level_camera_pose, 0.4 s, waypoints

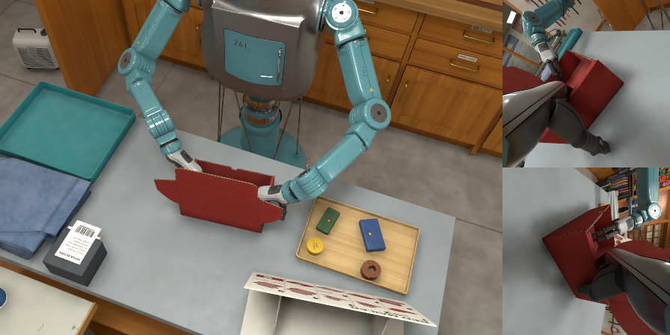R -158 1298 804, -18 83 -53, 95 2 -30, 4, tips 15 43 123, 22 61 125, 4 63 124. L 85 1321 758, -9 99 -15, 94 3 -33, 87, tips 18 3 124, 21 -98 126, 4 -102 125. Base. Camera 1337, 3 82 57, 100 -3 0
R460824451482583447595502470004t500500500i500500500m500500500 L521830439491599485594503467087t500500500i500500500m500500500 B500500500

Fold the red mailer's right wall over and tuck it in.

R461825450479566428597502474000t503525487i499485494m500495498 L522835440495599484594499466084t499500500i504508502
